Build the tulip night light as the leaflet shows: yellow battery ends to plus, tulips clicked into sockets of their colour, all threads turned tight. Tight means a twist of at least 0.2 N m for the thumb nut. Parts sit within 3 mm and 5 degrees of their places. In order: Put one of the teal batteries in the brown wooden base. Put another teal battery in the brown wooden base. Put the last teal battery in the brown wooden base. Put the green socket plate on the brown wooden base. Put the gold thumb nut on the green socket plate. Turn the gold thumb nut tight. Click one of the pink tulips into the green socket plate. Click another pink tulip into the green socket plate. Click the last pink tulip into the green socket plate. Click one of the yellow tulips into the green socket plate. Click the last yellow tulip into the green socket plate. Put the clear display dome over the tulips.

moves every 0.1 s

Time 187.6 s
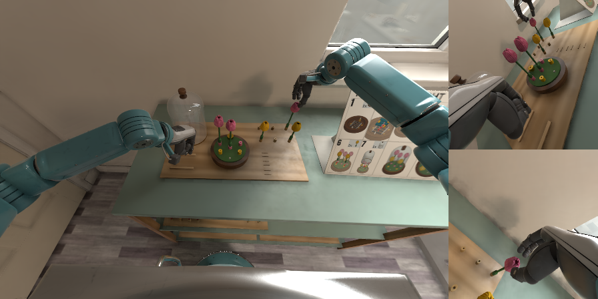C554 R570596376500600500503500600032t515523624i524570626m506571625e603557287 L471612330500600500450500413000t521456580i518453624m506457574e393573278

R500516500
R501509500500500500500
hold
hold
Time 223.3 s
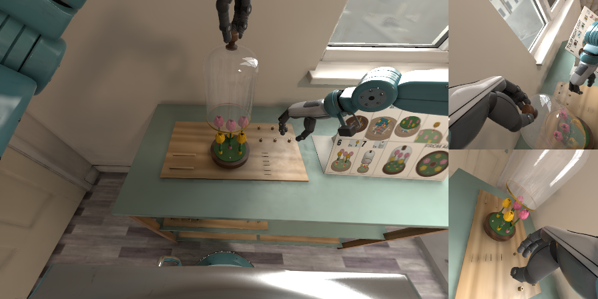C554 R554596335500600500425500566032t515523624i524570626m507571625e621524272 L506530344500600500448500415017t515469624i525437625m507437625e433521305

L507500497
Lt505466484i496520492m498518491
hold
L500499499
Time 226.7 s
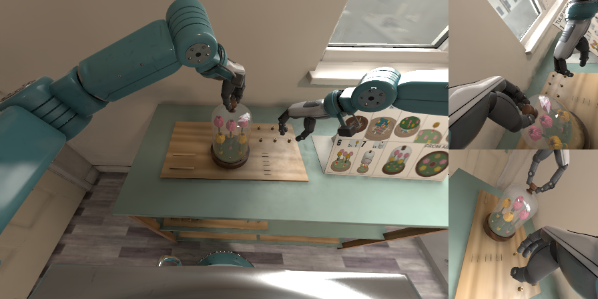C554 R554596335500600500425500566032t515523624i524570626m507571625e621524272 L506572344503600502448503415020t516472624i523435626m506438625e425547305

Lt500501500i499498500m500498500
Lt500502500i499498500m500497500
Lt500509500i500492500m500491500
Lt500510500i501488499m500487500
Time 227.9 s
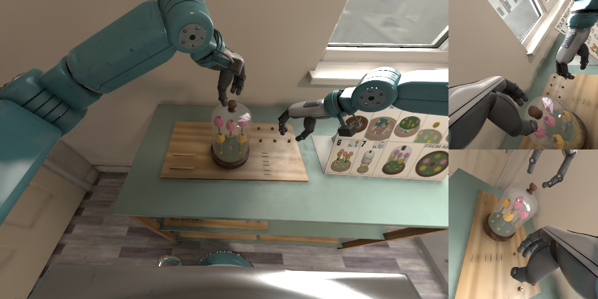C554 R554596335500600500425500566032t515523624i524570626m507571625e621524272 L505566343502600502448503415043t516482624i524425625m506424625e424544305

L465488481
L455493476
L450496473e450500479
L448497472
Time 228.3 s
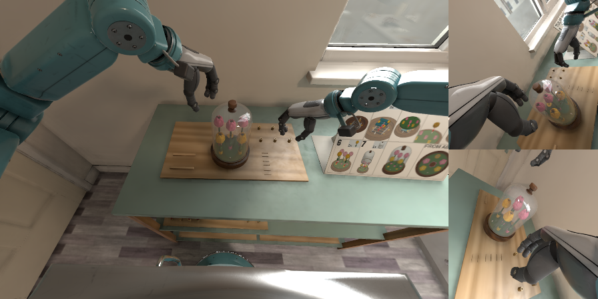C554 R554596335500600500425500566032t515523624i524570626m507571625e621524272 L485562332503600503448504415043t516482624i524425625m506424625e407544299

L454497475
L465498480
L478499487
L488500494
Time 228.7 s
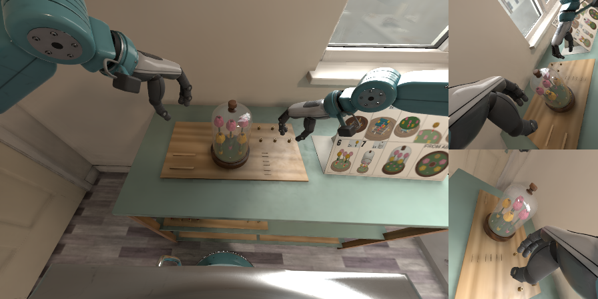C554 R554596335500600500425500566032t515523624i524570626m507571625e621524272 L472561325503600503448504415043t516482624i524425625m506424625e393544290

L494500498
L498500499
hold
hold
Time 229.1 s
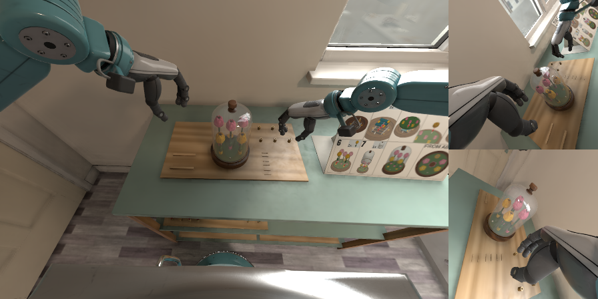C554 R554596335500600500425500566032t515523624i524570626m507571625e621524272 L471561325502600502448503415043t516482624i524425625m506424625e391544289

hold
hold
hold
hold
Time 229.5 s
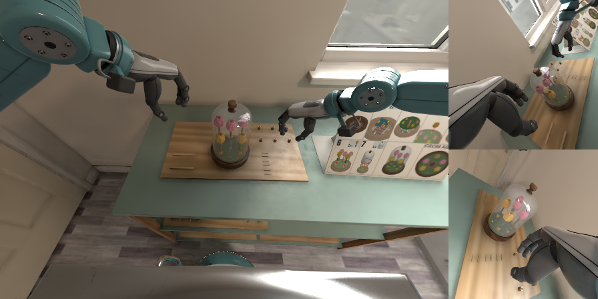C554 R554596335500600500425500566032t515523624i524570626m507571625e621524272 L471561325502600502448503415043t516482624i524425625m506424625e392544289

hold
hold
hold
hold
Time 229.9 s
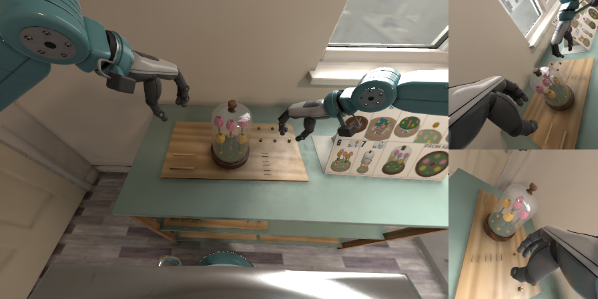C554 R554596335500600500425500566032t515523624i524570626m507571625e621524272 L471561325502600502448503415043t516482624i524425625m506424625e392544289

done
